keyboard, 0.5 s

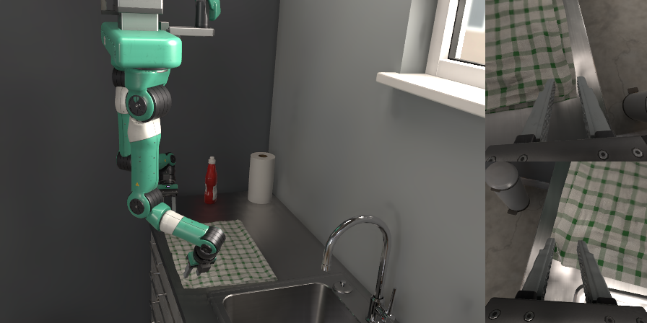R -114 880 1408, -27 80 54, 90 0 44, 32. L -246 880 1797, 12 80 -59, -98 -1 -21, 32. Base. Camera 927, 2 33 94, 100 -6 0

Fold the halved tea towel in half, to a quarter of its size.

R> d11 r14 w2 k5 e4 l3 L> d10 r14 w5 i6 q4 j2
